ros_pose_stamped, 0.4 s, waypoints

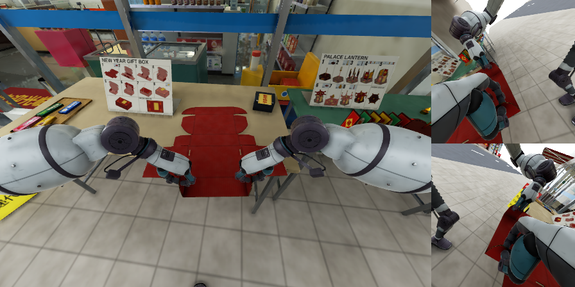R 486 -129 857, 1 0 -100, 0 100 0, 0, tips 25 51 131, 27 70 134, 9 56 78. L 480 129 856, -1 0 -100, -2 100 0, 0, tips 26 -51 132, 32 -70 135, 9 -56 78. Base. Head 0 48. Camera 231 0 1344, 67 0 -74, 0 -100 0
right_pose: {position: {x: 0.4860, y: -0.1289, z: 0.8565}, orientation: {x: 0.001, y: 1.000, z: -0.002, w: 0.003}}
right_gripper: {position: 0.0000}
right_thumb: {thumb_x: 0.0247, thumb_y: 0.0511, thumb_z: 0.1312}
right_index: {index_x: 0.0273, index_y: 0.0703, index_z: 0.1340}
right_middle: {middle_x: 0.0087, middle_y: 0.0562, middle_z: 0.0782}
left_pose: {position: {x: 0.4795, y: 0.1294, z: 0.8565}, orientation: {x: 0.009, y: -1.000, z: 0.001, w: 0.006}}
left_gripper: {position: 0.0000}
left_thumb: {thumb_x: 0.0264, thumb_y: -0.0513, thumb_z: 0.1317}
left_index: {index_x: 0.0322, index_y: -0.0701, index_z: 0.1354}
left_middle: {middle_x: 0.0088, middle_y: -0.0559, middle_z: 0.0783}
base: {forward: 0.0000, left: 0.0000, turn_left: 0.000}
head: {pan: 0.000, tilt: 0.837}

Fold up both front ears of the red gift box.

right_pose: {position: {x: 0.4848, y: -0.1293, z: 0.8568}, orientation: {x: 0.001, y: 1.000, z: -0.004, w: 0.003}}
right_thumb: {thumb_x: 0.0262, thumb_y: 0.0638, thumb_z: 0.1237}
right_index: {index_x: 0.0297, index_y: 0.0573, index_z: 0.1271}
right_middle: {middle_x: 0.0087, middle_y: 0.0557, middle_z: 0.0787}
left_pose: {position: {x: 0.4776, y: 0.1298, z: 0.8574}, orientation: {x: 0.005, y: -1.000, z: -0.001, w: 0.006}}
left_thumb: {thumb_x: 0.0285, thumb_y: -0.0642, thumb_z: 0.1237}
left_index: {index_x: 0.0302, index_y: -0.0548, index_z: 0.1258}
left_middle: {middle_x: 0.0088, middle_y: -0.0553, middle_z: 0.0786}
base: {forward: -0.0006, left: 0.0000, turn_left: 0.000}
